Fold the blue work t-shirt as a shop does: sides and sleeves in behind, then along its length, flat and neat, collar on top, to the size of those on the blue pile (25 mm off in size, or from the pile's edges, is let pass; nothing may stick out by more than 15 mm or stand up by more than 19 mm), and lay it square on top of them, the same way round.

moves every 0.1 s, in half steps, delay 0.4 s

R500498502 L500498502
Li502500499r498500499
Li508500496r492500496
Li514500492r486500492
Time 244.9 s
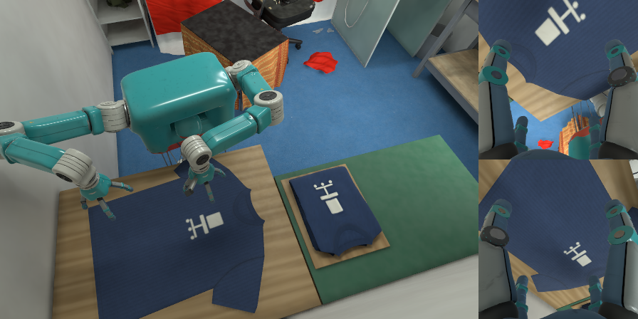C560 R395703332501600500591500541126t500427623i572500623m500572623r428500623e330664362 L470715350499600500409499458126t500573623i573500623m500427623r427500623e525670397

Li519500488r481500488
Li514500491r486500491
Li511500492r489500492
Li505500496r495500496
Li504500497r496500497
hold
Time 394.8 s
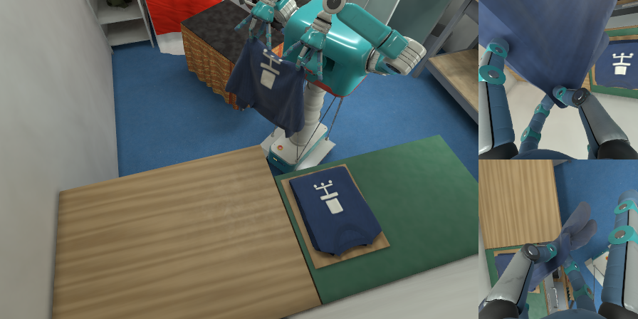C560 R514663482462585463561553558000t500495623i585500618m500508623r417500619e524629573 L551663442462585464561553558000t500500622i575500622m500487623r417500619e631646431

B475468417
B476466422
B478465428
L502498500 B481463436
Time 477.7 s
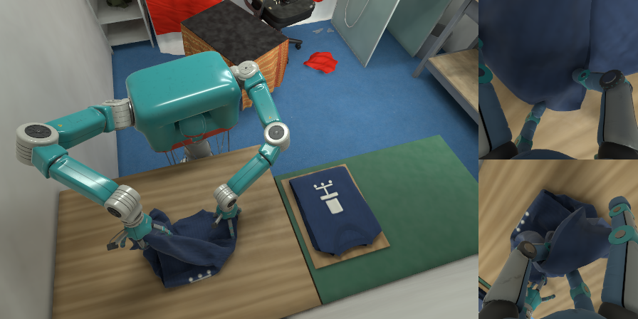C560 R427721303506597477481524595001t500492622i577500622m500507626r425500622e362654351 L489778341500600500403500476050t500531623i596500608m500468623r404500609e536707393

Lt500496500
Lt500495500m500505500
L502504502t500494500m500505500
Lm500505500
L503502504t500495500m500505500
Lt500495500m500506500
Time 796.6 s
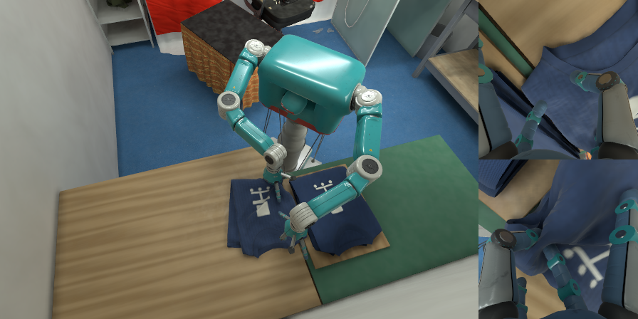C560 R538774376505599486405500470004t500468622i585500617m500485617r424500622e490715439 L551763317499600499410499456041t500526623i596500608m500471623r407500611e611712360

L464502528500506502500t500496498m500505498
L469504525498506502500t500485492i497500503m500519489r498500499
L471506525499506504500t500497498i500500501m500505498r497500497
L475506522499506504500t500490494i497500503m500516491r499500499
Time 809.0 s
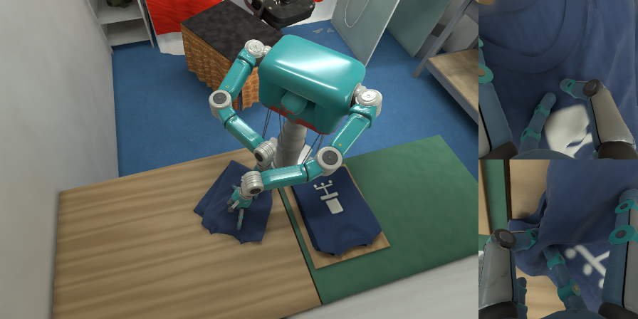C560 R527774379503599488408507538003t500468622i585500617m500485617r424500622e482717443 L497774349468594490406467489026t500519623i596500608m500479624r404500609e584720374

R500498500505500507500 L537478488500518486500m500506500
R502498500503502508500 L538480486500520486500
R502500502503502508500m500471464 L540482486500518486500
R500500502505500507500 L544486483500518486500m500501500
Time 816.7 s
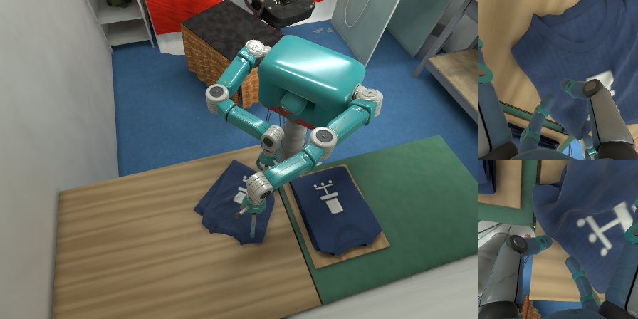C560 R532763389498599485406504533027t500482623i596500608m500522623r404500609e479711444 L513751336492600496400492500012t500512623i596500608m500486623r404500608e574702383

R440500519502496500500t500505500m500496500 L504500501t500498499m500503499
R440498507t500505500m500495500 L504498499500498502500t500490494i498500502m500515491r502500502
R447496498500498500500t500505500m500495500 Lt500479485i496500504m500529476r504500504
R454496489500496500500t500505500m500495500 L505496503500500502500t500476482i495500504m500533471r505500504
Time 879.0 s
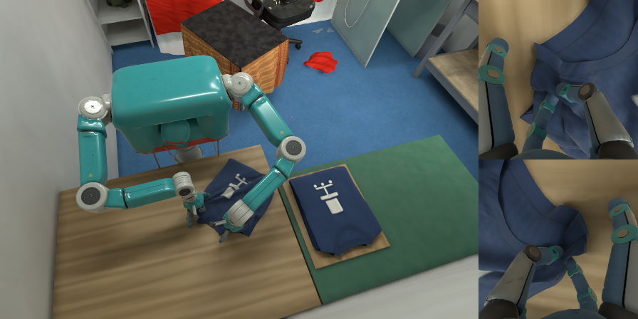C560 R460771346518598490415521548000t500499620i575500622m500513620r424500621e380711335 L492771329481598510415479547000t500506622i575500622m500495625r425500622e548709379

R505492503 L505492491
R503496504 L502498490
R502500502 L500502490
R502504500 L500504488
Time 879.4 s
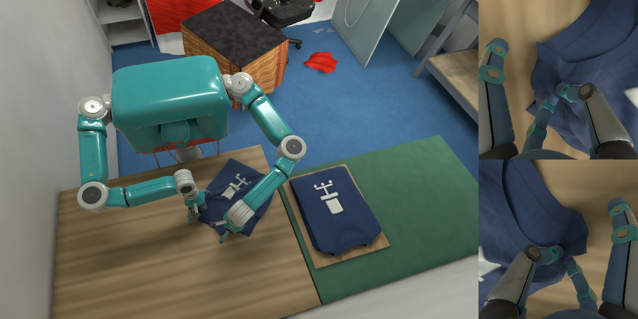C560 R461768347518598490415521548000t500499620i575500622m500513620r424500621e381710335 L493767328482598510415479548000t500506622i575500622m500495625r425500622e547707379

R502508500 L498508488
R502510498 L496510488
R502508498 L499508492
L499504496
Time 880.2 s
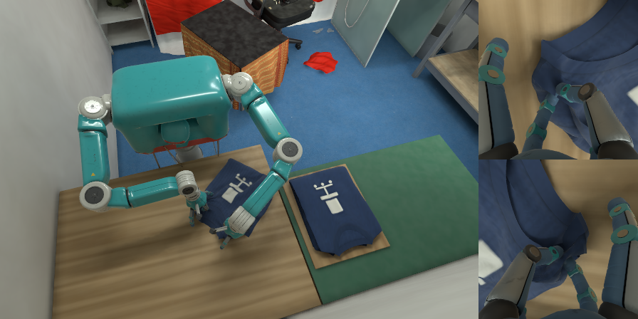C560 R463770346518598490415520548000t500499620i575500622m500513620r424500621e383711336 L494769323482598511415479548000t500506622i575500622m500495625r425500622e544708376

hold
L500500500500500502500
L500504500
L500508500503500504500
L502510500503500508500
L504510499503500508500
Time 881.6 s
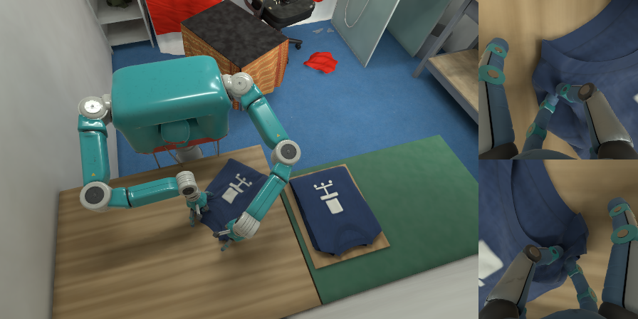C560 R463770346518598490415521548000t500499620i575500622m500513620r424500621e383711336 L494774322475596514416471546000t500506622i575500622m500495625r425500622e543712377

hold
L502496500t500476480i502500499m500537460r497500499
L504496499t500494493i511500494m500517483r490500495
L506498497t500514500i514500492m500488497r483500489
L506498497t500521502i516500490m500480499r485500490
L506496497t500524504i512500491m500476501r489500492
L506496497t500512502i508500494m500484502
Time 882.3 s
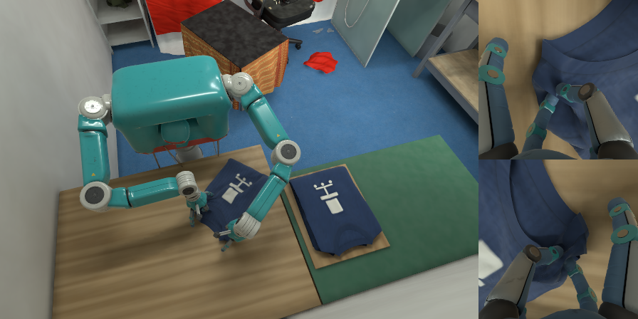C560 R463770346518598490415521548000t500499620i575500622m500513620r424500621e383711336 L495774322474596514416471546000t500506622i576500621m500494624r423500621e543712377

L508498499t500503501m500493501r496500497
L506498499500502500500t500499500m500499500
L506496497
L506496497t500499500
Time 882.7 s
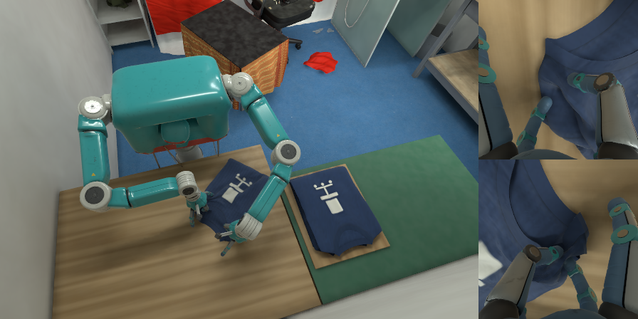C560 R463770346518598490415521548000t500499620i575500622m500513620r424500621e383711336 L496774321474596514416471546037t500527623i593500611m500476623r407500611e543712377

L506498497
L508498499
L506496499
L506496497
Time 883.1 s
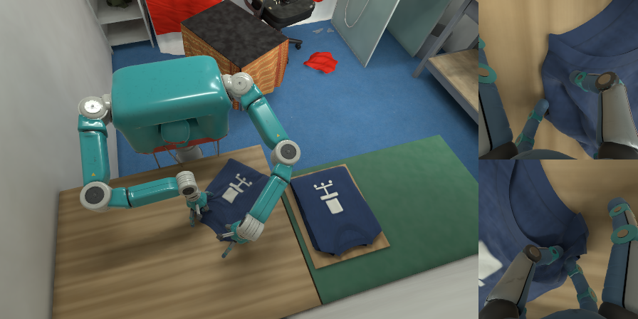C560 R463770346518598490415521548000t500499620i575500622m500513620r424500621e383711336 L497774320474596514417471547040t500527623i596500608m500473623r404500609e542712377

hold
hold
L500498502
hold
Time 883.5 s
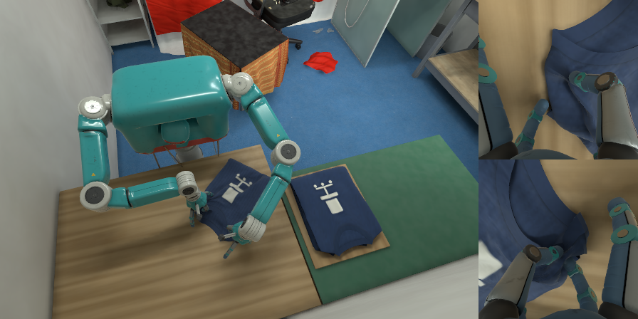C560 R463770346518598490415521548000t500499620i575500622m500513620r424500621e383711336 L499774319474596514417471547040t500527623i596500609m500473623r404500609e542711377

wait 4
L504496499
L508494497
L515490494
L521484491500498498500
L523474491497498494500
L521464493495500493500
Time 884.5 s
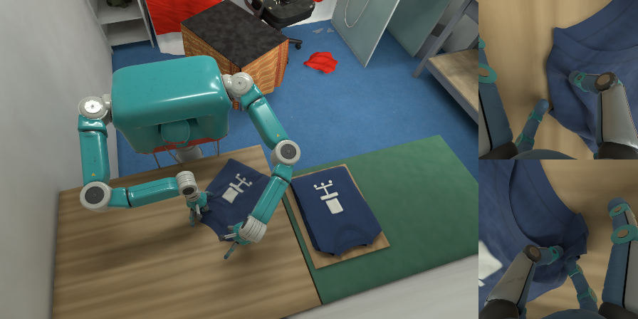C560 R463770346518598490415521548000t500499620i575500622m500513620r424500621e383711336 L500774319474596514417471547040t500527623i596500609m500473623r404500609e542711377

L519458495495500491500
L520454497495500491500
L518454499497500492500
L516454502497500494500
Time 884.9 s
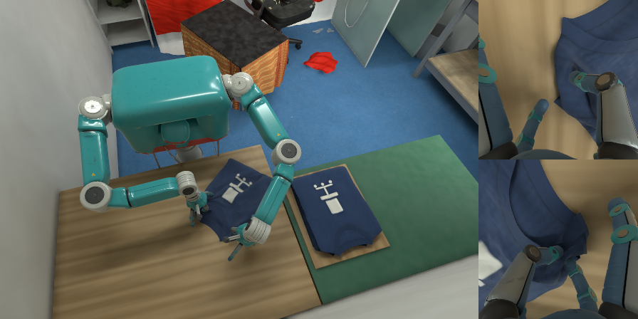C560 R463770346518598490415520548000t500499620i575500622m500513620r424500621e383711336 L504771317476596513416472546040t500527623i596500609m500473623r404500609e543709376

L515454504497500496500
L515454504497500496500
L515456504497500494500
L513456504
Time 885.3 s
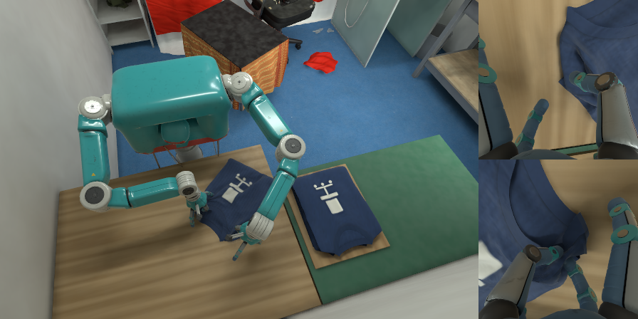C560 R463770346518598490415521548000t500499620i575500622m500513620r424500621e383711336 L508762316482598510414480548040t500527623i596500609m500473623r404500609e546703377

L513460504499500496500
L509466503
L505476503498500498500
L503484504
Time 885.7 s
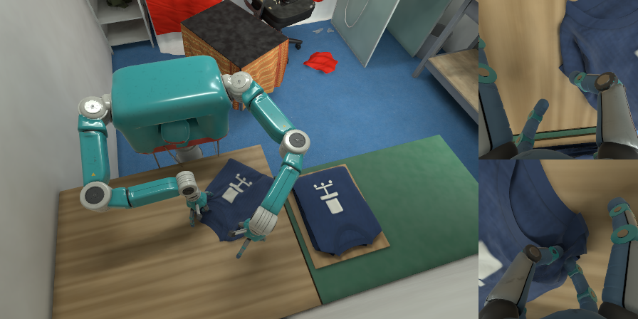C560 R463770346518598490415520548000t500499620i575500622m500513620r424500621e383711336 L512753316486599508414484548040t500527623i596500609m500473623r404500609e549698378

hold
L500496502
hold
hold
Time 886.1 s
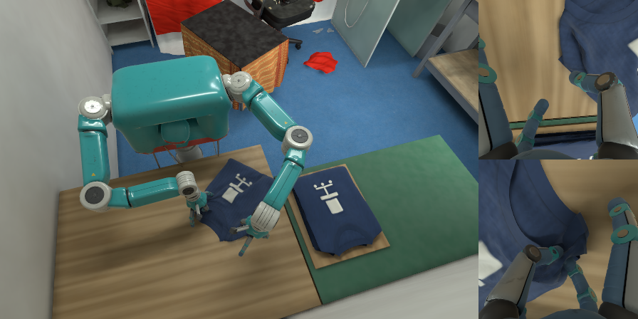C560 R463770346518598490415521548000t500499620i575500622m500513620r424500621e383711336 L514746316488599507414486548040t500527623i596500609m500473623r404500609e550694379

hold
R498498502498500498500
R494500501497500496500
R490504501497500496500
R488506502497500496500
R488506500497500494500
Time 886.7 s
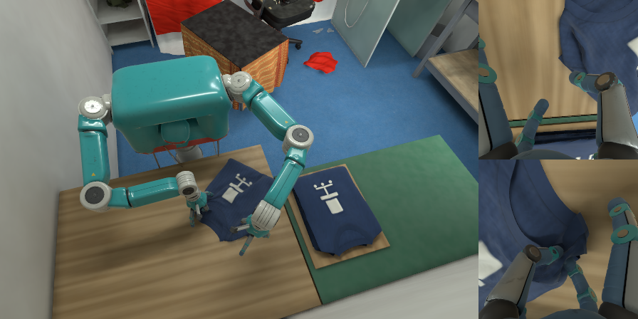C560 R463770346518598490415521548000t500499620i575500622m500513620r424500621e383711336 L514745317488599507413486548040t500527623i596500609m500473623r404500609e551694379

R488506498497500494500
R488506500497500494500
R488506502497500494500
R490504500497500496500
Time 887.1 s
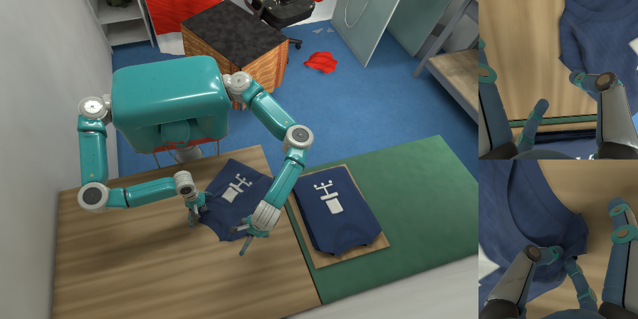C560 R461772346521597488415524547000t500499620i575500622m500513620r424500621e380712336 L514745317488599507413486548040t500527623i596500609m500473623r404500609e551694379

R494502499498500498500
R498500500
hold
hold
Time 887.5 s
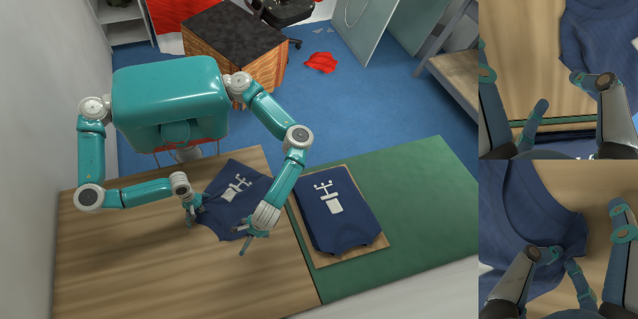C560 R459773346525596486416529547000t500499620i575500622m500513620r424500621e376714335 L514745317488599507413486548040t500527623i596500609m500473623r404500609e551694379

hold
R496498503
R495498505t500516485i504500498m500471478r496500499
R493498505t500494498i511500494m500492495r490500495
R493498505t500474502i516500491m500515502r486500492
R493498505t500473503i513500492m500522503
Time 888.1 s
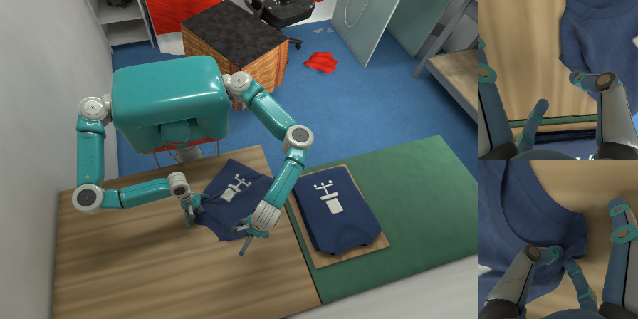C560 R458774345526596485417530547000t500499620i575500622m500513620r424500621e375714336 L514745317488599507413486548040t500527623i596500609m500473623r404500609e551694379

R493498505t500474503i511500492m500524504r489500492
R493498505t500489501i507500494m500512502r492500493
R493498505m500504501r494500495
R495498505502500500500t500501500
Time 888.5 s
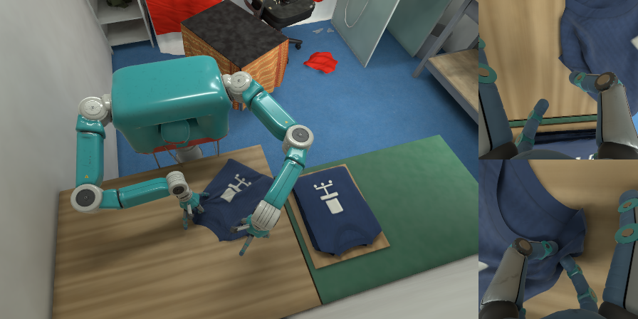C560 R457774346526596485417530546018t500484621i588500615m500516620r414500616e373714335 L514745317488599507413486548040t500527623i596500609m500473623r404500609e551694379

R495498505
R493496505
R493496505
R494498503
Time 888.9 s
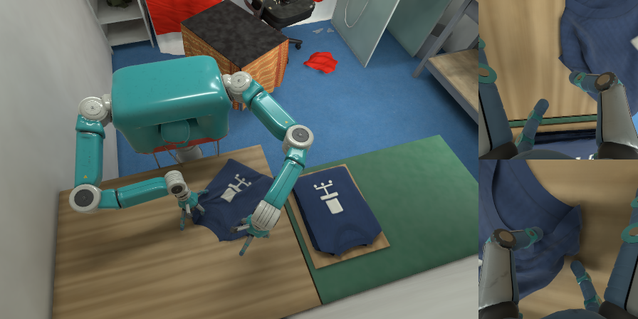C560 R455774347526596486417529547051t500467623i596500609m500532623r404500609e372714335 L514745317488599507413486548040t500527623i596500609m500473623r404500609e551694379

R494498503
hold
R498498502
hold
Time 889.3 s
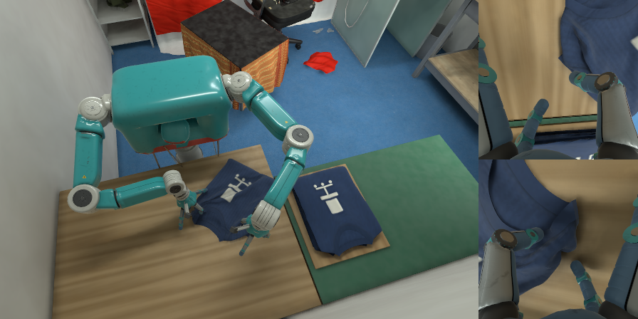C560 R454774348526596486417529547051t500468623i596500608m500532623r403500608e371714335 L514745317488599507413486548040t500527623i596500609m500473623r404500609e551694379

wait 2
R497496505
R491496507
R483496511
R478496513
R474492516
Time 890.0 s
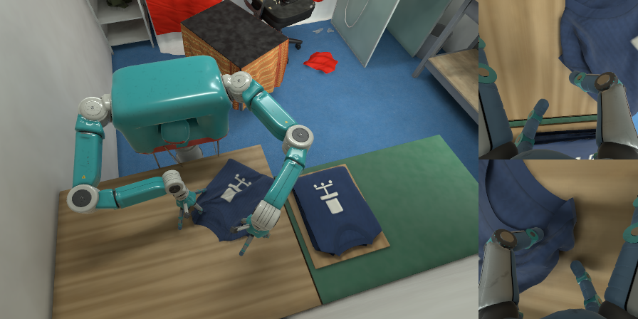C560 R453775348526596486417529547051t500468623i596500608m500532623r404500608e370715335 L514745317488599507413486548040t500527623i596500609m500473623r404500609e551694379

R472488518501500504500
R475476520503500506500
R476466518505500507500
R482460517505500509500
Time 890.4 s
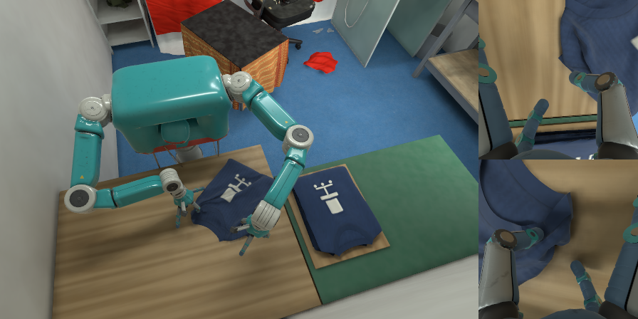C560 R449774350526596486417529547051t500468623i596500608m500532623r404500608e366714335 L514745317488599507413486548040t500527623i596500609m500473623r404500609e551694379

R487456518505500509500
R491456520503500508500
R492458517503500508500
R496460517503500508500
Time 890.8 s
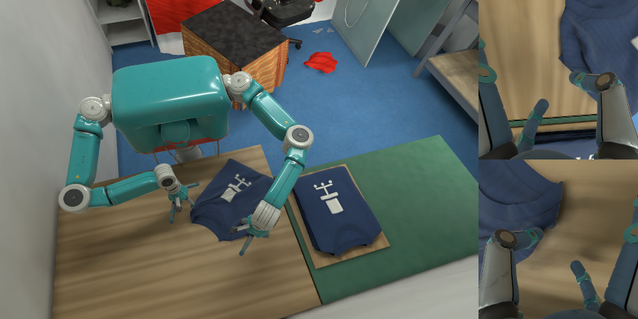C560 R444769354521597488415524547051t500468623i596500608m500532623r404500608e365710334 L514745317488599507413486548040t500527623i596500609m500473623r404500609e551694379

R498458516503500506500
R501458518503500506500
R503460518503500506500
R504464514503500506500
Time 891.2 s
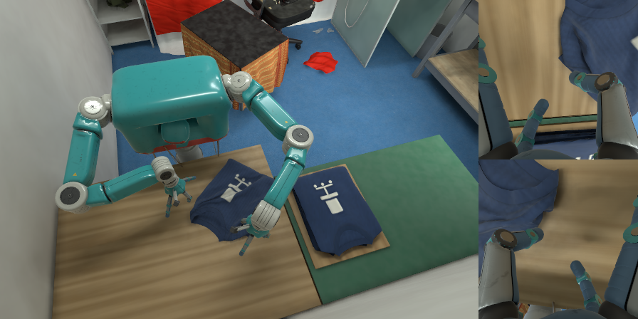C560 R442761357516598491414519548051t500468623i596500608m500532623r404500608e366706333 L514745317488599507413486548040t500527623i596500609m500473623r404500609e551694379

R504470512503500504500
R503480508
R503488506502500502500
R501492504
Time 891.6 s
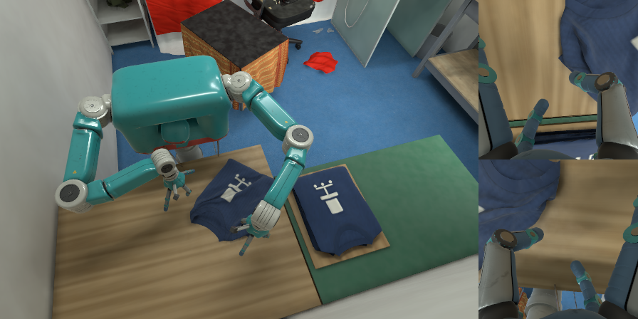C560 R442753361512599493413514548051t500468623i596500608m500532623r404500608e370701333 L514745317488599507413486548040t500527623i596500609m500473623r404500609e551694379

hold
hold
hold
L501496504500498498500t500495500m500504501
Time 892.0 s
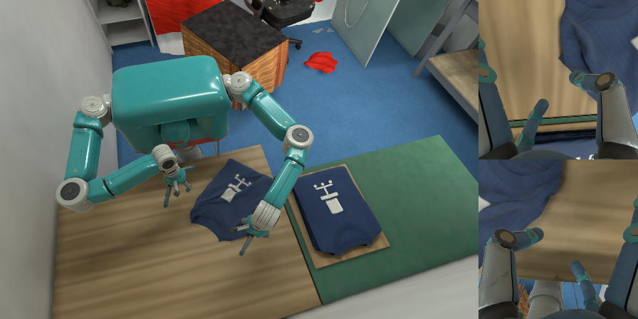C560 R442748362510599495413511548051t500468623i596500608m500532623r404500608e373698332 L514745317488599507413486548040t500527623i596500609m500473623r404500609e551694379

L503496508500496498500
L506498513500492500500m500505500
L507498521500490500500t500496498m500505498
L512498527502486498500t500499500m500502500
L515500532501480496500m500501500
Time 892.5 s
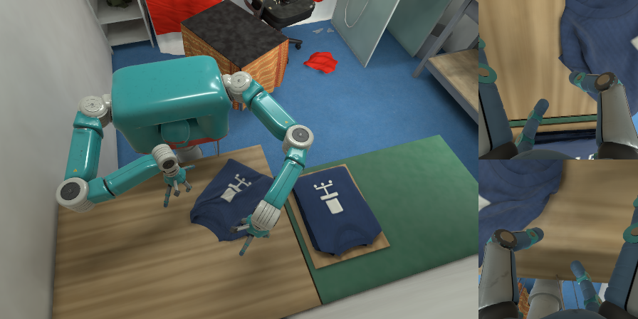C560 R442748362509599495413511548051t500468623i596500608m500532623r404500608e373698332 L514745317488599507413486548038t500526623i596500609m500474623r404500609e551694379

L518502538501476496500
L518502542502474498500
L519504544502474498500
L519506546501474496500
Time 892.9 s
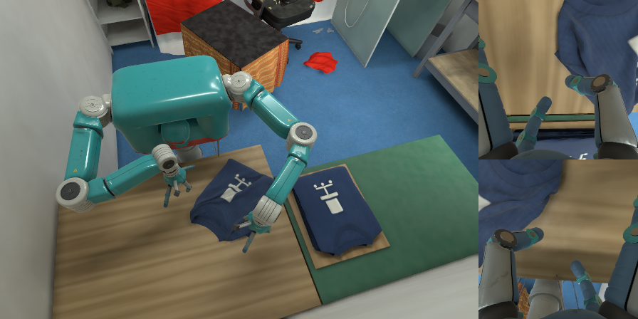C560 R442748362509599495413511548051t500468623i596500608m500532623r404500608e373698332 L516746321489599506410487541028t500520623i596500609m500479623r404500609e554694382

L519506544501472496500
L519506544501472496500
L517506544501472496500
L514508542501472496500
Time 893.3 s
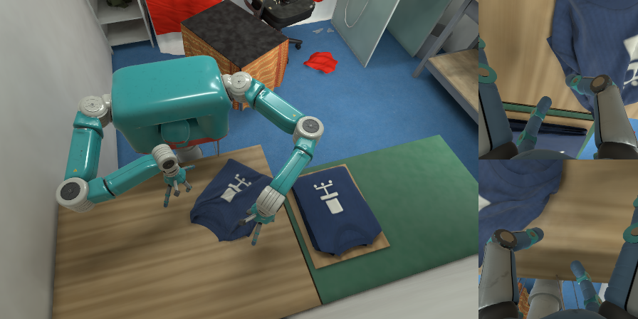C560 R442748362509599495413511548051t500468623i596500608m500532623r404500608e373698332 L520747329490599505403489522029t500521623i596500609m500479623r404500609e562693389

L514508542501472496500
L516510542501472496500
L516510540499472496500
L514512540499472496500
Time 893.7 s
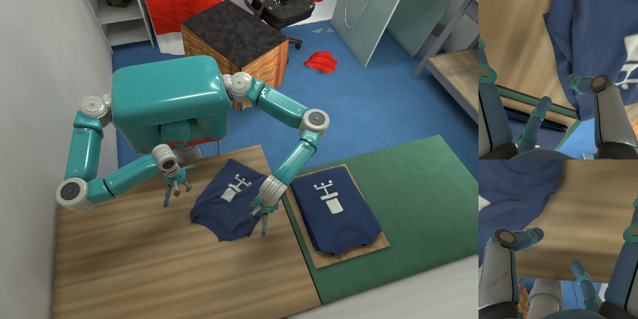C560 R442748362509599495413511548051t500468623i596500608m500532623r404500608e373698332 L524749338493600504400493501029t500521623i596500609m500479623r404500609e568693397

L512514541500472498500
L512514541500474498500
L512516539497474496500
L510518537499474496500
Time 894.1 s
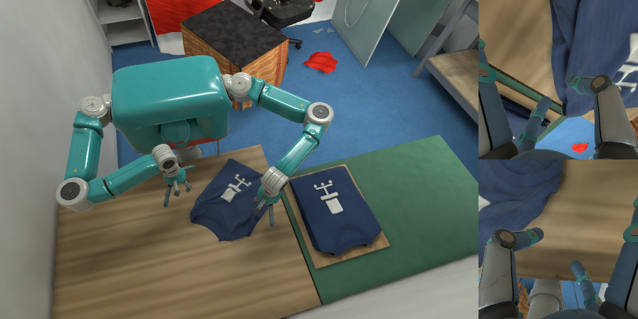C560 R442748362509599495413511548051t500468623i596500608m500532623r404500608e373698332 L528751347496600503402496479029t500521623i596500609m500479623r404500609e572692404

L509516533499476496500
L508514529499480496500
L506510523500484498500
L503508518500486500500
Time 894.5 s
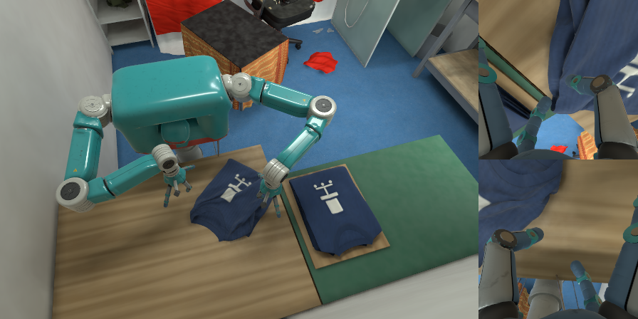C560 R442748362509599495413511548051t500468623i596500608m500532623r404500608e373698332 L531756356498600501410499457029t500521623i596500609m500479623r404500609e577692413

L504506512500490498500
L503502508
L501498504500498500500
L498498502
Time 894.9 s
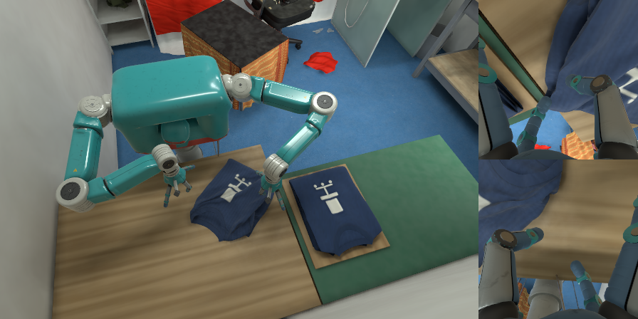C560 R442748362509599495413511548051t500468623i596500608m500532623r404500608e373698332 L533759362500600500416500446029t500521623i596500609m500479623r404500609e578692416

hold
hold
L493498505
L483500511
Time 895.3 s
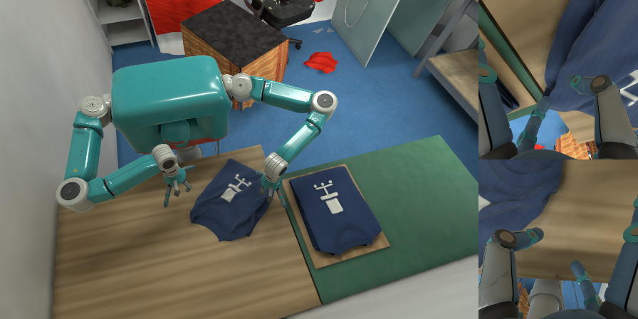C560 R442748362509599495413511548051t500468623i596500608m500532623r404500608e373698332 L533760363501600500419501441029t500521623i596500609m500479623r404500609e578692418

L474504518
L467510521500502500500
L465516521
L468520519
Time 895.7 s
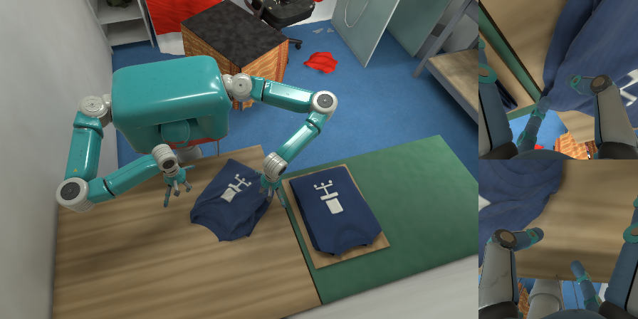C560 R442748362509599495413511548051t500468623i596500608m500532623r404500608e373698332 L532760364500600500419500441029t500521623i596500609m500479623r404500609e578692418

L476522514
L483524511498500502500
L487530508
L493532507
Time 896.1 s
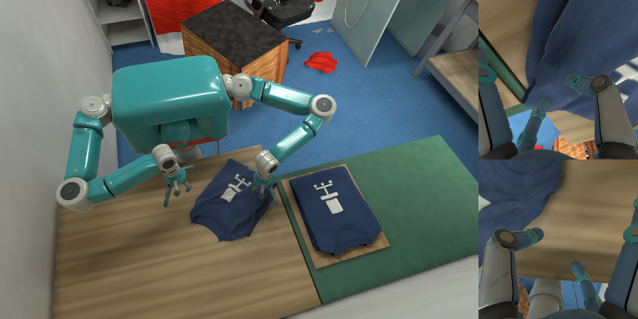C560 R442748362509599495413511548051t500468623i596500608m500532623r404500608e373698332 L524764368501600500419501442029t500521623i596500609m500479623r404500609e577696415

L496526503e497510494
L498518502
hold
L500500502
